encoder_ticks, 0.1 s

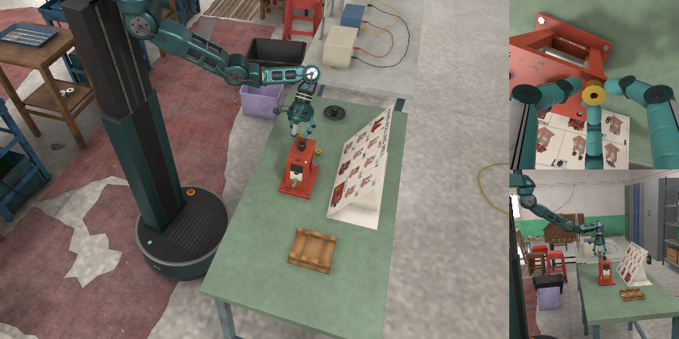R joints -28 49 44 -37 -109 -71, 571 190 206, -1 0 -100, -3 100 0, 30, tips 0 -25 153, 19 11 151, -20 11 152. Torso joints 823. Base. Camera 959 -838 1233, -33 57 -75, 88 48 -2
1724,2609,2546,1624,807,1244,30,0,-25,153,19,11,151,-20,11,152,823,0,0,2048

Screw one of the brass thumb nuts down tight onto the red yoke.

1713,2524,2716,1583,899,994,29,0,-22,153,20,11,152,-17,10,152,823,0,0,2048
